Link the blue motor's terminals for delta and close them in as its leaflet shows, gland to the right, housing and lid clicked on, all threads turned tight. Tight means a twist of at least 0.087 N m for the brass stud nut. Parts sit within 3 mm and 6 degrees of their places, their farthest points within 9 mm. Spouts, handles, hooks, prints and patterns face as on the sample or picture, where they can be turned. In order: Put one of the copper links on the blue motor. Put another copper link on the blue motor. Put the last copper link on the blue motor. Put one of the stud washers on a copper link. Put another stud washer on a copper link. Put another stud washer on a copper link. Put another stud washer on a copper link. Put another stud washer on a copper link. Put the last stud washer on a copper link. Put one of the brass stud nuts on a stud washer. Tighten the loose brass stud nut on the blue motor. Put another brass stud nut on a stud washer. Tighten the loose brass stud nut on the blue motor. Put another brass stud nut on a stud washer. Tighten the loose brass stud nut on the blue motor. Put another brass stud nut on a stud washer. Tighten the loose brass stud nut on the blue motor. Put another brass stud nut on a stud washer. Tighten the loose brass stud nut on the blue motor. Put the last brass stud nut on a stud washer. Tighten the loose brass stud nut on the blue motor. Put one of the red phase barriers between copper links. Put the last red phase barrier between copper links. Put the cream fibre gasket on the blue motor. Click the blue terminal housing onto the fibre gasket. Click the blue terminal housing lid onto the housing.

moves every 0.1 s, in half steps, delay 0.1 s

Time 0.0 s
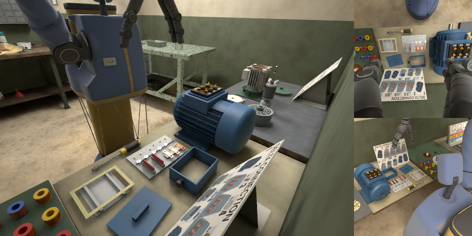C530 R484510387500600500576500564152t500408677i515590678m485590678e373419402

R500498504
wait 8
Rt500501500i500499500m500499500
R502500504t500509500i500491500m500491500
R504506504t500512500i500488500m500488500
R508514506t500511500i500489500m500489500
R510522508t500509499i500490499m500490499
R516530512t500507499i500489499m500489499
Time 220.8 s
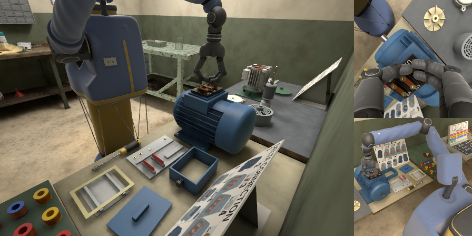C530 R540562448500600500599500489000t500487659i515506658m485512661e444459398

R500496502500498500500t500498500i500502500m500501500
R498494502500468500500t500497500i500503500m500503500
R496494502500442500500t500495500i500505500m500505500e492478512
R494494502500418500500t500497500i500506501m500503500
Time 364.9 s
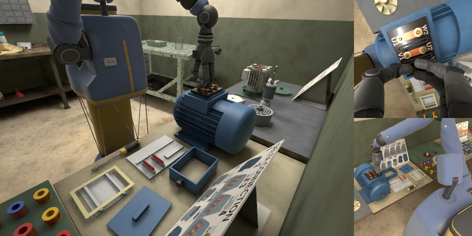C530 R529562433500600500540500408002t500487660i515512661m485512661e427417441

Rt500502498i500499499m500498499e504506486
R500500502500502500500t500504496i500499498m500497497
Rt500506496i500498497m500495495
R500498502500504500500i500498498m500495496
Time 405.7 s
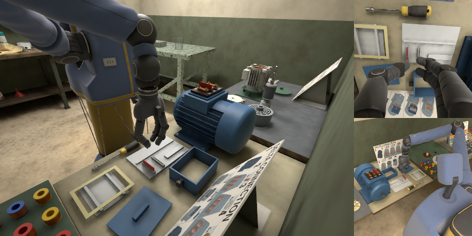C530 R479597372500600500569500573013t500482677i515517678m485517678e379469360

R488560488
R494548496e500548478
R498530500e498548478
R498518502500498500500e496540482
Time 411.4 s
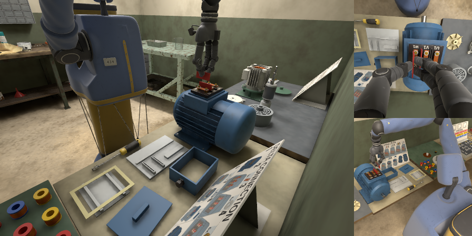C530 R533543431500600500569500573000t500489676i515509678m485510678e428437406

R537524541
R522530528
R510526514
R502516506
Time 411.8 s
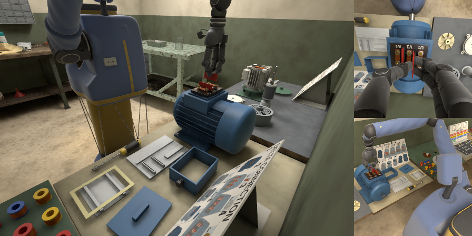C530 R540548438500600500569500573000t500489676i515509678m485510678e434440408

R498506502
Rm500490495
hold
hold
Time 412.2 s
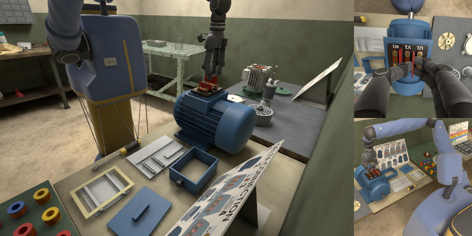C530 R540551439500600500569500573000t500489676i515509678m485510678e435442407

R500500504
R500504504502500498500
R500508504504502496500
R498510502
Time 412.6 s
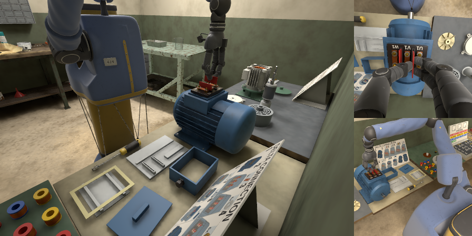C530 R541552439501600501569498573000t500489676i515509678m485510677e434443405

R498512502502500498500
R500510504e504506498
R502506504
R500504504
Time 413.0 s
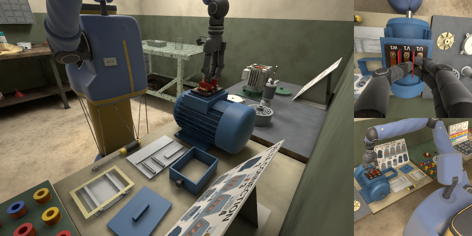C530 R540554439503600502569496572000t500489676i515509678m485510677e434444404

R500504502
R500504502
R500504502
R500504504
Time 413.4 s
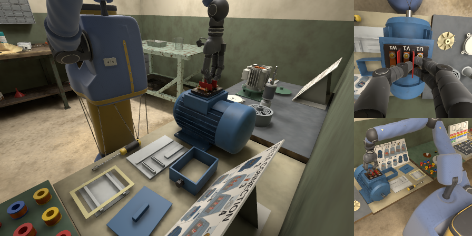C530 R540555439503600502569496572000t500489676i515509678m485510677e434445403

hold
hold
hold
Rt500506497i500495498m500495498
Rt500499500i500499500m500499500
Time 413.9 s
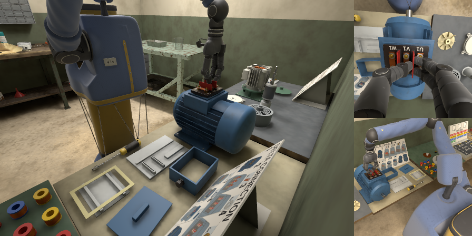C530 R540556439503600502569496572000t500489676i515509678m485510677e434445403

Rt500498500i500501500m500501500
Rt500498500i500503500m500503500
Rt500497500i500504500m500504500
hold
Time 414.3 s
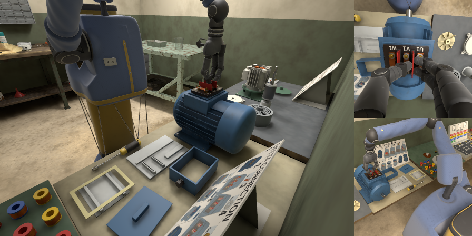C530 R540556439503600502569496572003t500486676i515512678m485512678e434445403

Ri500503500m500501500
Rt500499500m500501500
Rt500499500
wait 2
R500492502
R500486504t500504500i500496500m500497500
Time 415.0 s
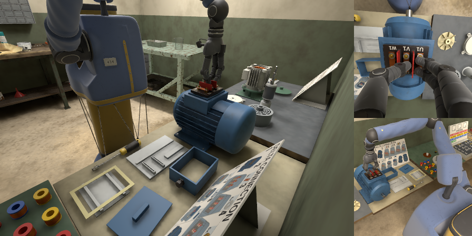C530 R540556439503600502569496572008t500484677i515515678m485514678e434445403

R500482504496500504500t500505500i500495500m500496500
R502482506494500506500t500505500i500495500
Rt500505500i500494500m500496500
R500498502t500504500m500496500
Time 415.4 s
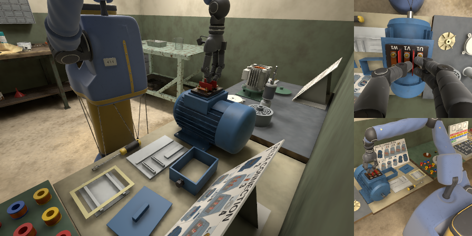C530 R540553439501600500569499572000t500488677i515511678m485511678e436443407

R498506500t500501499i500499499m500499500
R500508502t500505498i500496498m500497499
R502510504
R502512504
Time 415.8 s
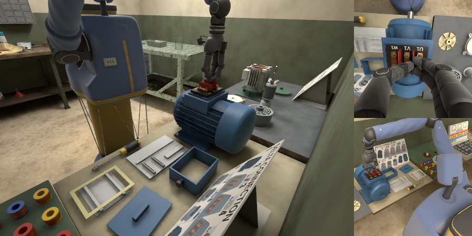C530 R540554439500600500569500572000t500490676i515508678m485509678e436443407

R500510502
R498508502
Rm500497499
R500508504
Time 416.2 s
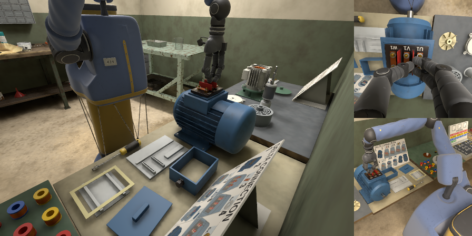C530 R541554439500600500569500572000t500491676i515508678m485509678e436444406

hold
hold
R500502504
R500494504t500503499i500498500m500498499
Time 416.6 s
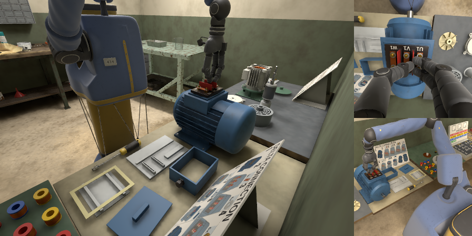C530 R541554439500600500569500572000t500491676i515508678m485509678e436444406

R500488504t500501500i500499500m500499500
R500482504t500499500i500501500m500501500
R498482504t500495501i500504500m500505501
R498484502t500490500i500509500m500508500
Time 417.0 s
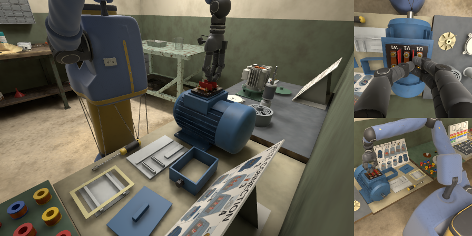C530 R541552439500600500569500572000t500491676i515508678m485509678e436442407

R500492502m500507500
Rt500494500i500506500m500505500
hold
hold
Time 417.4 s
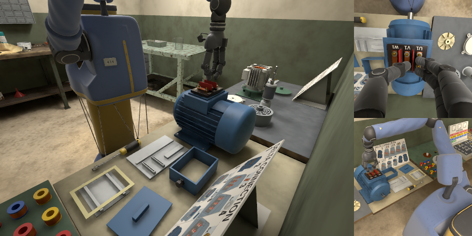C530 R541551439500600500569500572011t500482676i515516678m485516678e435442407

R500490504t500496500i500505500m500505500
R498480502t500487500i500513500m500513500e498488510
R490474494t500480500i500521500m500520500
R478472482t500475500i500526500m500525500
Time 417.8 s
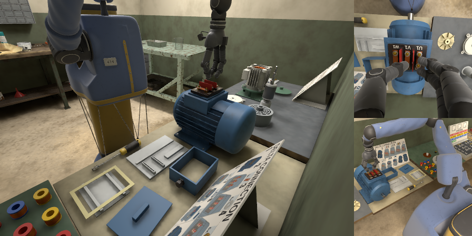C530 R540548438500600500569500572033t500471677i515527678m485527678e434439408

R461480465500492500500t500473500i500528500m500528500
R445490451500484500500t500472500i500528500m500528500
R431502437500476500500t500472500i500528500m500529500e433490461
R421508429500468500500t500474500i500528500m500528500e425488459
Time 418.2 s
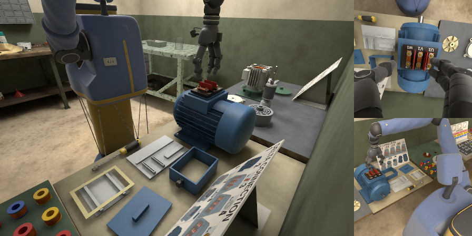C530 R529546428501600500561500579100t500438677i515560678m485560679e421437402

R419512427500466502500t500480500i500522500m500522500e423494457
R419516427500466502500t500485499e425498457
R421520429498466500500e427500461
R419522427498464500500e425502461
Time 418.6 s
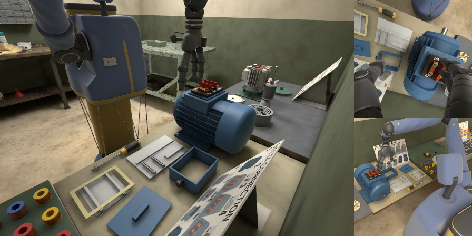C530 R511550411501600500538500592143t500416677i515582678m485582678e404435392

R421526429500466502500t500499500e429506465
R421528429500466502500t500501500e430508467
R423528429498466500500e430510469
R423530431498466500500e432510469
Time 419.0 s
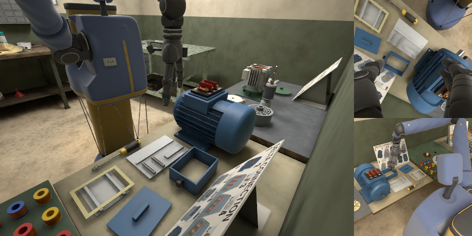C530 R494556395501600500513500599144t500416677i515583678m485582678e387437385

R423534433500466502500e433530455
R423536431500466502500e431548445
R423542429500464502500e429562439
R425542431498464500500e429562443
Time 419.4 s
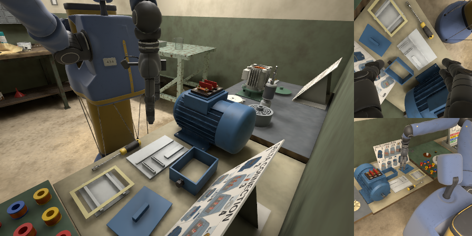C530 R477565380500600501486499599144t500416677i515583678m485582678e371445375

R427544435498466500500
R427546437498466502500
R429552437498466502500e437562459
R431558437498466500500e435570457
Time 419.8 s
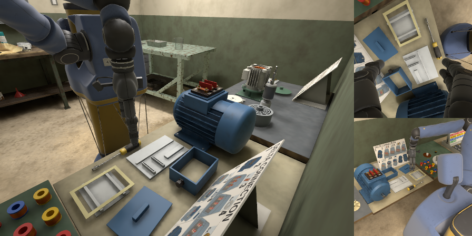C530 R463574367500600500464500593144t500416677i515583678m485582678e360453369

R433564439500466500500e444556469
R437568445498464500500e448562469
R441576451498464500500e451578465
R449582455498466500500e460574469
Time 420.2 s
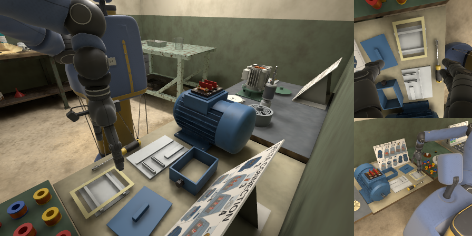C530 R449588354500600500441500581144t500416677i515583678m485582678e347466361

R461580465498474500500e476564474
R476572478498482500500e482570472
R486560492498490500500e490564476
R492548498
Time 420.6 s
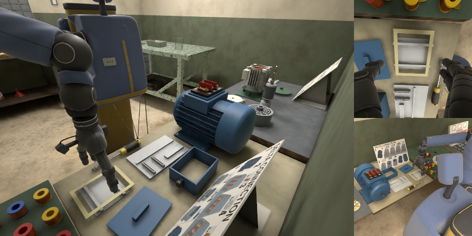C530 R442606347500600500427500569144t500416677i515583678m485582678e340481355

R498530502
R500516502500500500500
R500506502
hold
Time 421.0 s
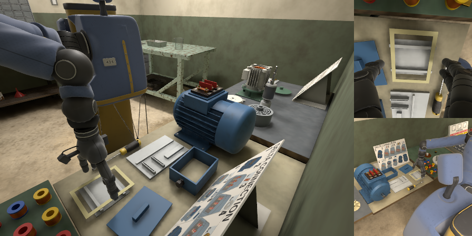C530 R441612346500600500427500568144t500416677i515583678m485582678e340487353

hold
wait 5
R502502500
R502508498
R502518498
